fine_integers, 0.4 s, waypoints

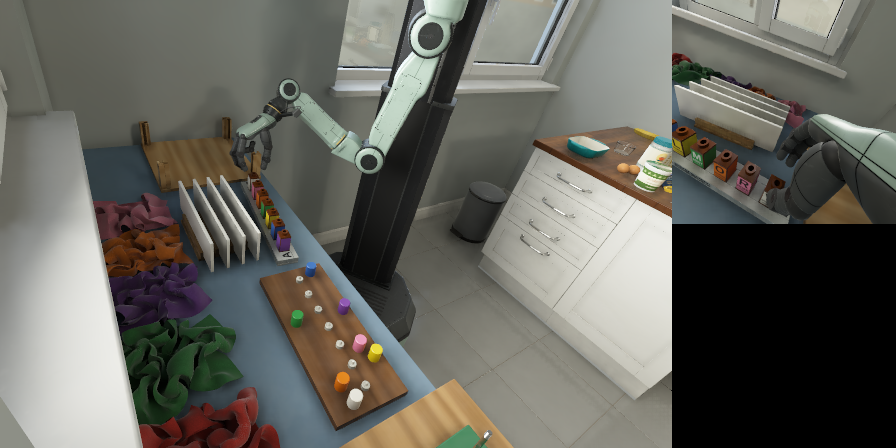R 312 -399 109, 23 19 -95, 76 -65 5, 45, tips 19 23 149, 31 87 150, 9 88 150, -13 48 78. Base. Camera 1262 152 709, -79 -20 -58, -36 92 17
31185,-39871,10872,-27492,-12786,-4451,4541,1941,2320,14855,3097,8748,14973,867,8794,15018,-1326,4826,7756,0,0,0

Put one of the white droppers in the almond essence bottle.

31158,-39832,14397,-27361,-12855,-4512,4507,1922,2336,14856,3095,8716,14972,863,8769,15014,-1327,4793,7903,-2,3,-1
